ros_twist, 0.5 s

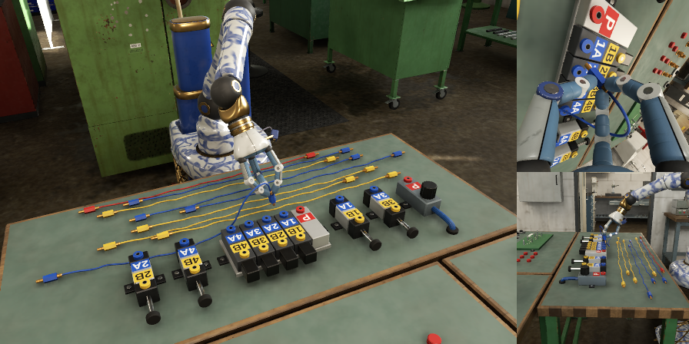R 612 -40 127, 56 17 -81, 83 -12 55, 9, tips 0 -17 147, 10 5 145, -9 4 144. Base. Camera 1383 -368 701, -79 31 -53, 39 92 -3

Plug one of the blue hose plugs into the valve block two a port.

twist: {linear: {x: 0.007, y: -0.023, z: -0.008}, angular: {x: -0.33, y: -0.34, z: 0.41}}
gripper: {position: 0.000}
thumb: {thumb_x: 0.000, thumb_y: 0.000, thumb_z: 0.000}
index: {index_x: 0.000, index_y: 0.000, index_z: 0.000}
middle: {middle_x: 0.000, middle_y: 0.000, middle_z: 0.000}
cmd_vel: {linear: {x: 0.000, y: 0.000}, angular: {z: 0.000}}
